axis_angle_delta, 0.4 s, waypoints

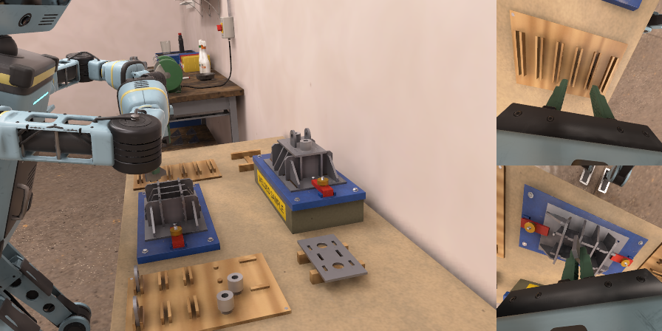R 393 -22 163, 0 -1 -100, -57 82 -1, 5. L 427 381 129, 0 -1 -100, -100 -1 0, 43. Base. Camera 411 -1134 536, 20 92 -33, 97 -24 -7

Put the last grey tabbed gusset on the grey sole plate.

right position: -1.0 6.8 1.9; rotation: 0.01 0.01 1.00 28.9; gripper: 0.0
left position: 0.0 0.0 0.0
base: 0.0 0.0 0.0
